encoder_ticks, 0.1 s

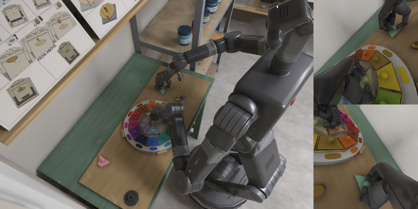R joints 62 17 -84 77 59 -45 9, 505 42 19, 0 0 -100, 59 81 0, 3, tips 18 33 106, 18 58 107, 6 43 73, -10 40 65, -21 39 59. L joints 1 34 -23 128 8 -83 42, 366 216 37, 0 0 -100, -100 -9 0, 14, tips 17 -26 107, 17 -68 108, 6 -43 71, -10 -40 61, -22 -40 56. Torso joints 387. Base. Camera -84 637 1051, 43 -39 -82, -73 -68 -6
2749,2245,1092,2924,2716,1540,2150,3,18,33,106,18,58,107,6,43,73,-10,40,65,-21,39,59,2057,2434,1782,3507,2140,1102,2525,14,17,-26,107,17,-68,108,6,-43,71,-10,-40,61,-22,-40,56,387,0,0,2048

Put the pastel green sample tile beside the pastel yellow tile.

2749,2245,1092,2924,2716,1540,2150,0,18,37,103,19,53,105,6,43,70,-10,40,62,-21,39,56,2057,2434,1782,3508,2140,1102,2525,14,17,-26,106,17,-68,108,6,-44,74,-10,-40,65,-22,-41,57,387,0,0,2048
